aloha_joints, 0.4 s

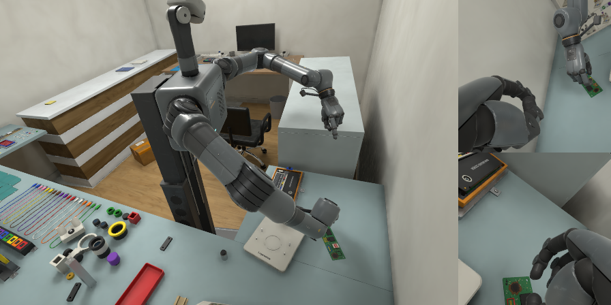R joints 62 52 -112 77 -12 16 78, 535 -143 55, 1 0 -100, 38 93 0, 7, tips 17 30 108, 25 63 109, 6 44 75, -13 40 67. L joints 55 75 -59 115 96 -45 -22, 564 149 315, 8 -4 -100, -39 92 -7, 0, tips 35 -77 94, 30 -110 121, 6 -40 64, -13 -37 59. Torso joints 791. Base. Camera 386 -788 877, -24 78 -58, 97 20 -12
[0.966, 1.307, -1.025, 2.001, 1.681, -0.780, -0.389, 0.00, 0.035, -0.077, 0.094, 0.030, -0.110, 0.121, 0.006, -0.040, 0.064, -0.013, -0.037, 0.059, 1.084, 0.916, -1.948, 1.343, -0.201, 0.283, 1.360, 0.07, 0.017, 0.030, 0.108, 0.025, 0.063, 0.109, 0.006, 0.044, 0.075, -0.013, 0.040, 0.067, 0.791, 0.000, 0.000, 0.000]

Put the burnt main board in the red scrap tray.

[0.966, 1.307, -1.025, 1.999, 1.683, -0.780, -0.391, 0.00, 0.035, -0.077, 0.094, 0.029, -0.110, 0.121, 0.006, -0.040, 0.064, -0.013, -0.037, 0.060, 1.044, 0.791, -1.944, 0.988, -0.204, 0.659, 1.130, 0.07, 0.018, 0.030, 0.108, 0.025, 0.063, 0.109, 0.006, 0.045, 0.075, -0.013, 0.040, 0.067, 0.791, 0.000, 0.000, 0.000]
